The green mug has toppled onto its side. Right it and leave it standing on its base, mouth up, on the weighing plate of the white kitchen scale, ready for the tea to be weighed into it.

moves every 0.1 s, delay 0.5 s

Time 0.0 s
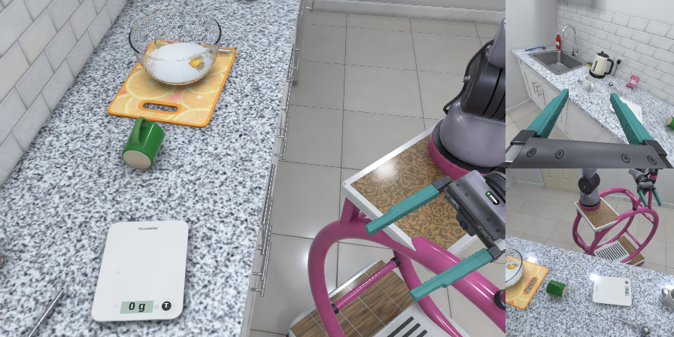C549 R541622319413532462456487589080e613528404

hold
R498500503499502499500
R493501509497505497500
R487502517494508495500
R483503523492510493500
R481504527491513492500
R479504528490514492500
R479504528489514492500
R479505529489514493500
R480505530489514493500
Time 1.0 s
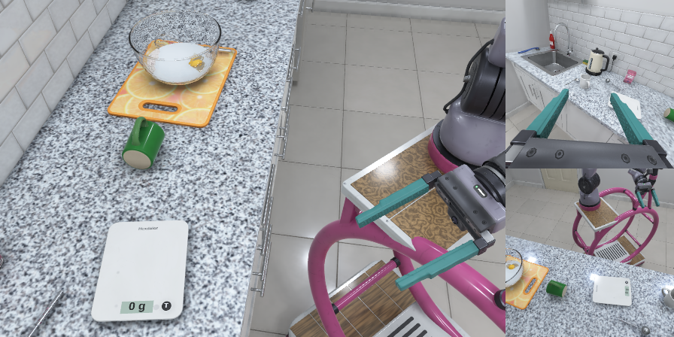C549 R536623325412535468465497593080e613528406

R479506530489515493500
R479505530489514493500
R480506529489514494500
R480506530488514494500
R480507529488514494500
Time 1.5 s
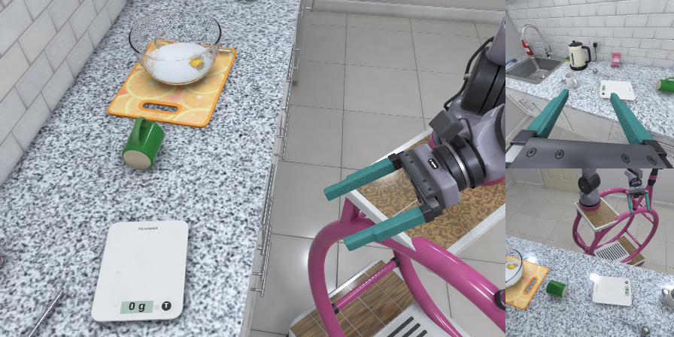C549 R524625341412544484492521598080e613528410

R479507531488514494500
R479507530488514494500
R478507531488514495500
R478508531488514495500
R478509533487513495500
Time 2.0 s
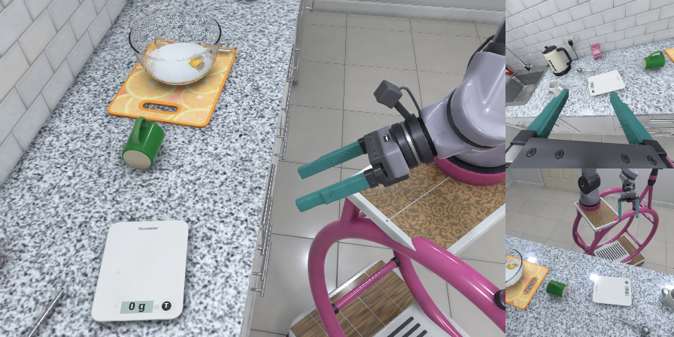C549 R514629355414551495517538591080e612528412

R478509533487513495500
R477509534487513495500
R476509534486513495500
R475511535486512495500
R475511536486511495500
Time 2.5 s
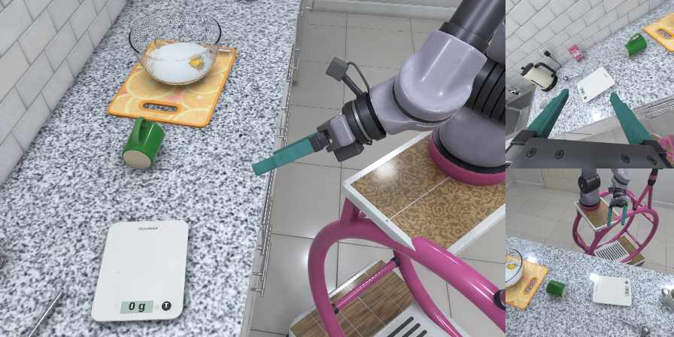C549 R501634373420560503544555571080e609528412

R473512537486511494500e481504494
R472513539485511494500e478505492
R471514538485510494500
R471515541485510493500e468509490
R470516541486508492500e463512484
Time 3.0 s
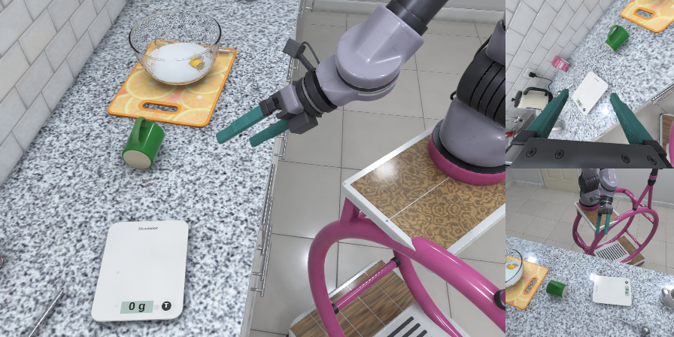C549 R490639389426567504561564547080e602529412

R470516539487507492500e459515484
R470517540487506492500e454518492
R471517539487506491500
R470519539488505491500
R470520537490504490500
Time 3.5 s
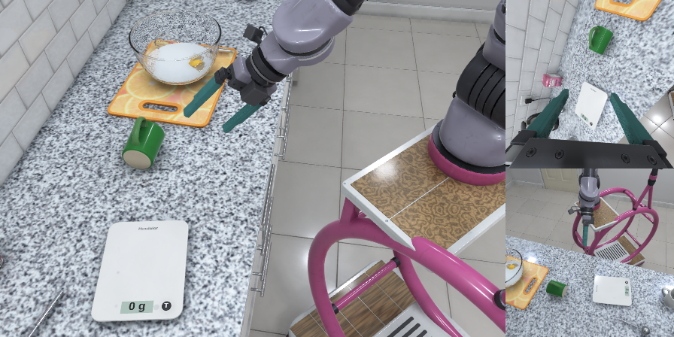C549 R474647410436577498575563518080e587533406

R470523536490503490500
R470525535491503490500
R471527532492503490500
R473529526494502490500
R478528517496502492500
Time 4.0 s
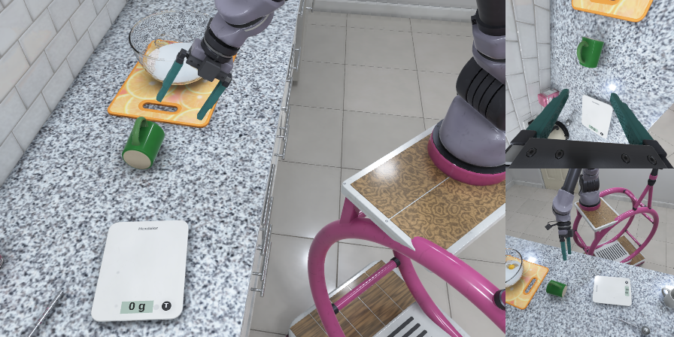C549 R458656430448585486586552498080e562544406

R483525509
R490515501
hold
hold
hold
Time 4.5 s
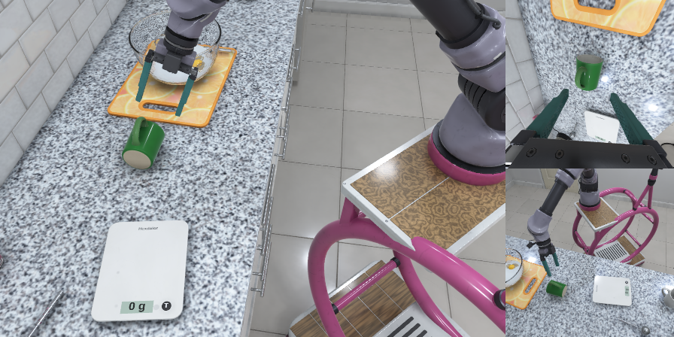C549 R444671445464591478593534488080e538564415

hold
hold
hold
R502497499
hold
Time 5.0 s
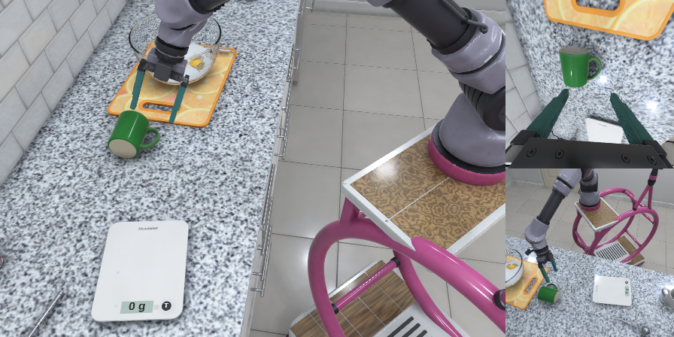C549 R441675446464591477593534487080e534567416

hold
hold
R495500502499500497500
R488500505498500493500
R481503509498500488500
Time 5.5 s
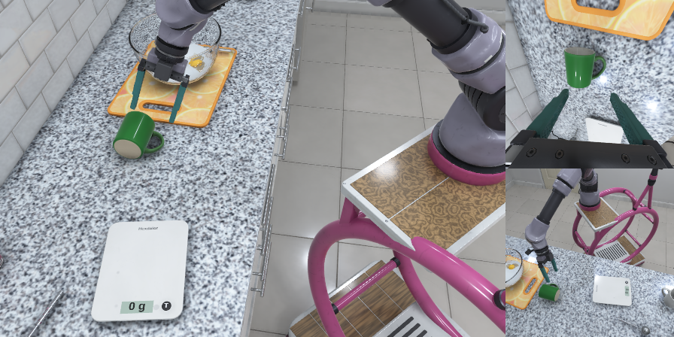C549 R441675445464590478593534487080e535567416

R477504511498501485500
R475508512498501484500
R477509512498501485500
R484511508498501488500
R490510504498501492500
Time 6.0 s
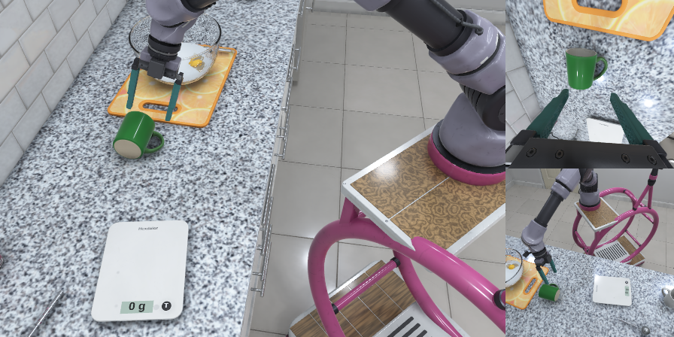C549 R436675447472593476596525487080e529574419

R495506500499500496500
hold
hold
hold
R501507497
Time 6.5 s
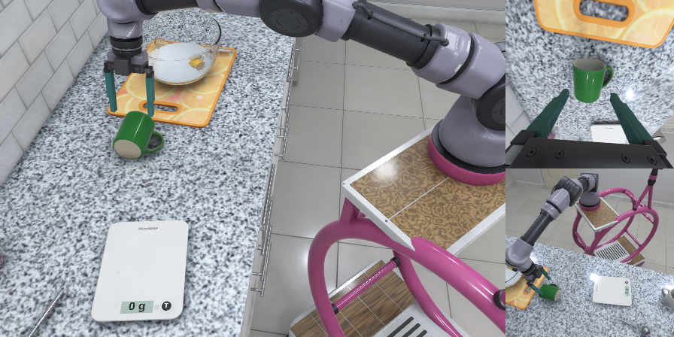C549 R426681452495596473599501485080e517598432

R500517494
R500526492
R500527491
R500525492
R500520493
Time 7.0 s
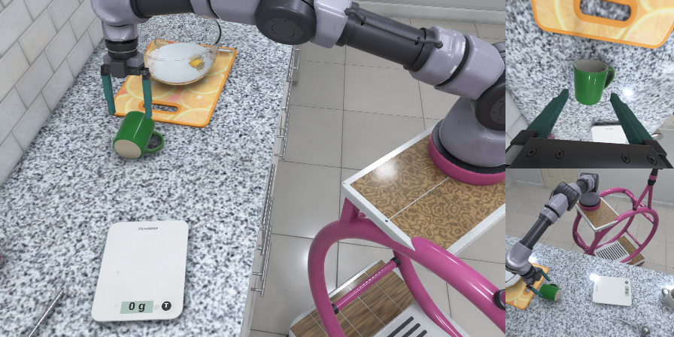C549 R426683452496596473599500485080e516601433

R500515496
R501511496
R501505498
hold
hold
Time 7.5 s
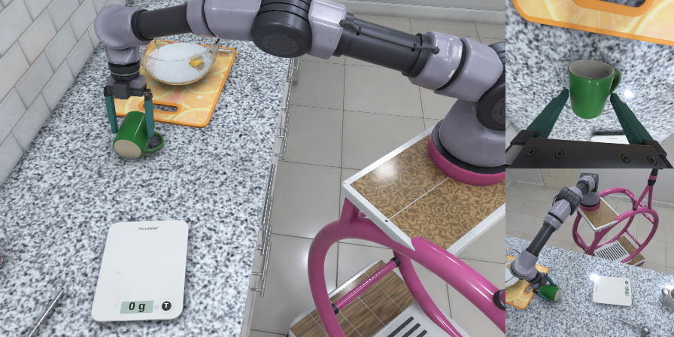C549 R425697448496596473599500485080e514607430

R501498500500500501460
R501499499500500501460
R501498499500500500460
hold
R501498500500500500460
R501498500500500500490
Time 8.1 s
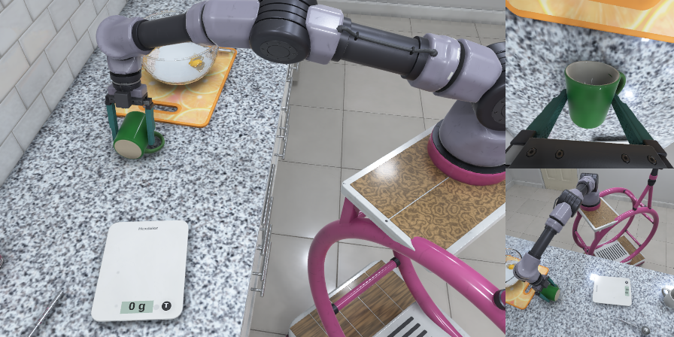C549 R425699447496596473599500485080e514608430

R501497500500500500490
R501491500500500500490
R501484500
R501476499
R501471500
R502473500
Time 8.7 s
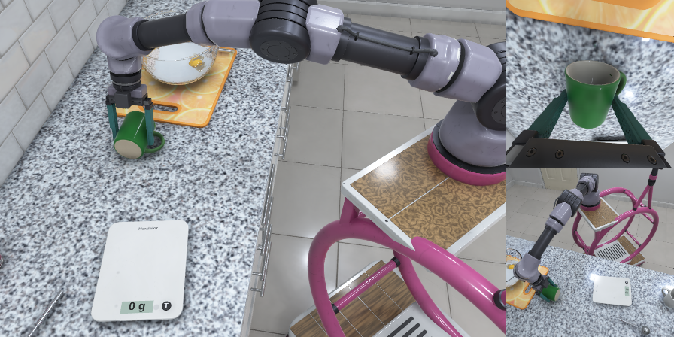C549 R425699447496596473599500485077e514609430

R502479500
R502488499
hold
hold
R502493496501496500500
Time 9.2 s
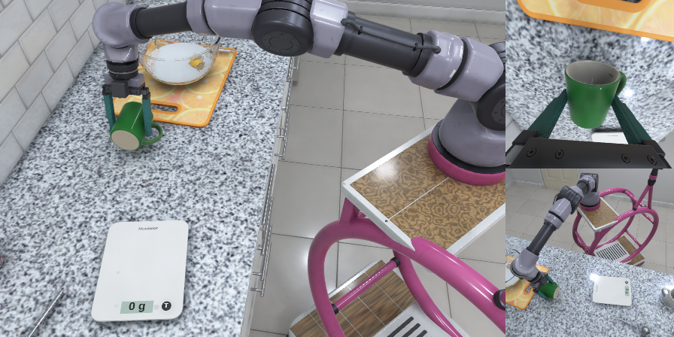C549 R425689447496596473599500485077e515603430

R503489491502492500500
R505485485504487500500
R507484481505484500500
R508483477506483500500
R508485475507482500500
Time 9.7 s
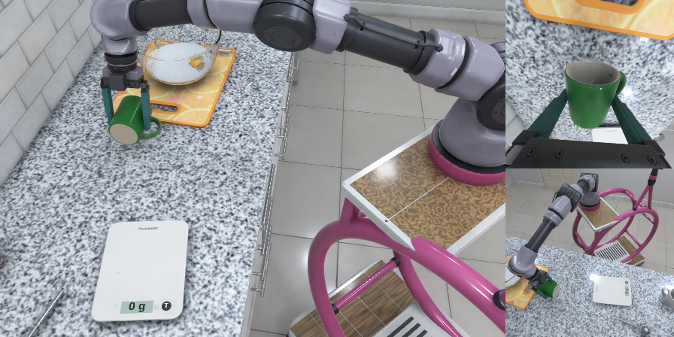C549 R425686447496596473599500487077e516602429

R508487475507482501500
R508489475507482502500
R508491475508483502500
R508491475509483503500
R508492475509483504500
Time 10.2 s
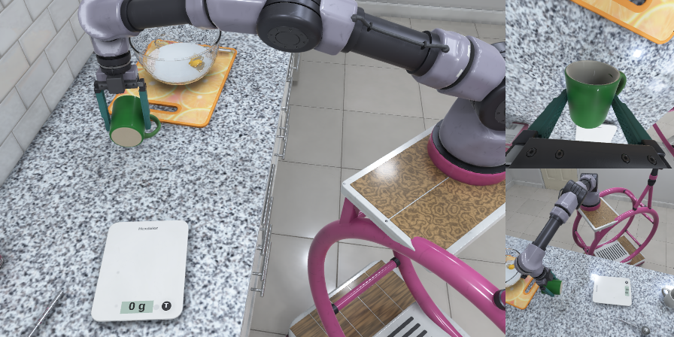C549 R428679436503599483598500518077e517596420

R508492475509483505500
R508493474510484505500
R507493475510485506500
R507495475510485507500
R507495475510485508500
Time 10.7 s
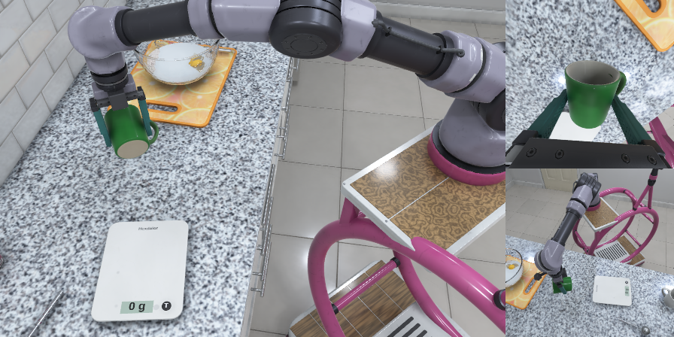C549 R431676425501600497590501544077e522588403

R507496474510486509500
R506496475510486510500
R506497475510487510500
R506496474509487511500
R506497474509488512500
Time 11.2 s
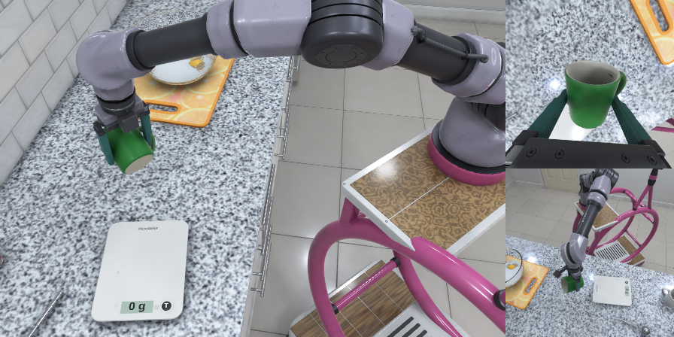C549 R435675412488598513574500567077e532580384

R506498475509489513500
R506499474509489514500e528502464
R506499474508489514500e528506462
R506500474508490515500e527509464
R505501475508491516500
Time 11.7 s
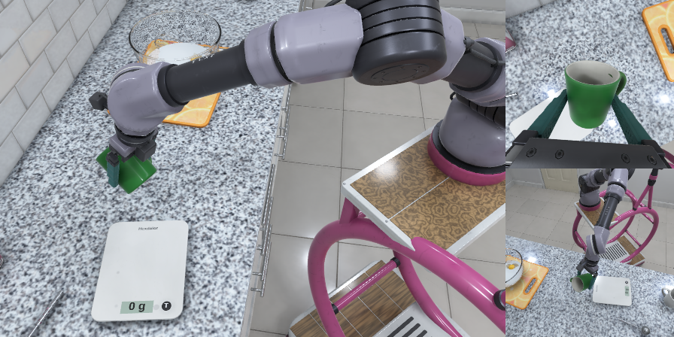C549 R437674399465591523556500583077e546575367

R505502475507492517500
R505503475507492517500
R505504475506493517500
R505506475506493517500
R504509476506494518500
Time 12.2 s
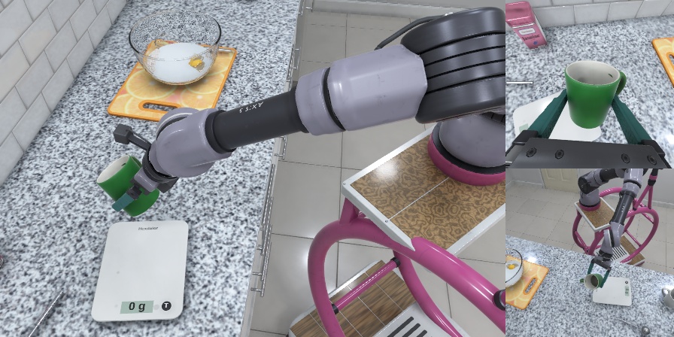C549 R439675384437573526538500592077e560578350

R504512478506494518500
R503515482505495518500e509545471
R503518487504495516500e507549473
R503521491502497511500
R502520496
